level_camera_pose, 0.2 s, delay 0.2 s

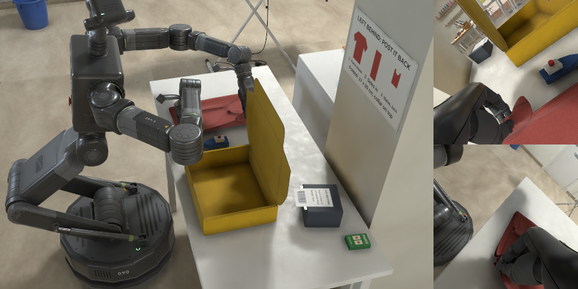R -127 1146 1416, 5 99 -17, -31 17 93, 0, tips 12 48 123, 21 45 124, 1 53 127, -13 47 121, -28 49 109. L 115 1125 1467, 3 100 -8, -33 9 94, 0, tips 16 -43 122, 20 -58 125, 4 -55 124, -13 -52 121, -28 -54 109. Base. Camera 1187, 0 66 75, 100 0 0
R468787604505599483469517593000t500500500i500500500m500500500r500500500l500500500 L529781617503600492467509594000t500500500i500500500m500500500r500500500l500500500 B500500500

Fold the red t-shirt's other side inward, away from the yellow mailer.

R468787605507598479469522593000t509532480i497482490m504486493 L526779624505599486467515593000t500490496i500508497m500503499r500499500
